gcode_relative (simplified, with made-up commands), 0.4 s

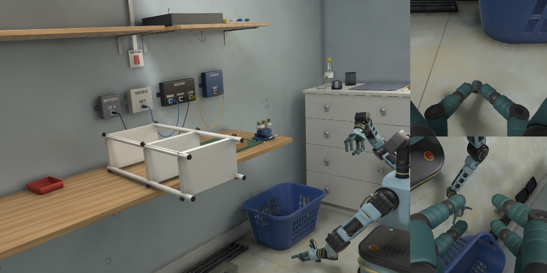R 331 -53 702, -6 69 -72, 50 65 58, 29, tips 18 -23 131, 19 23 131, -19 23 131, -19 -22 131. L 563 129 62, 93 -6 -37, -7 -100 0, 112, tips 19 92 115, 19 -92 115, -19 -15 133, -19 9 131. Base. Camera -560 1989 1346, 69 -69 -23, -72 -69 -8

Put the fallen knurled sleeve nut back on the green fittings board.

T1 G91 G1 X-0.2 Y0.9 Z-2.1 A-0.5 B0.5 C0.5 S29.4
T2 G91 G1 X-17.1 Y-22.6 Z27.1 A-9.4 B4.1 C-0.3 S111.7
